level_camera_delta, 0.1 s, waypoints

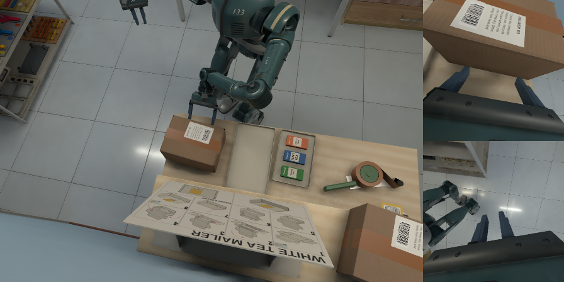R -390 968 971, 4 97 -25, -99 1 -15, 24. L -128 1167 560, -21 70 -68, -96 0 29, 100. Base. Camera 1228, -6 93 36, 100 7 0

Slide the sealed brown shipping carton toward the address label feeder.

R500500501500499500500 L493505488 B500500500
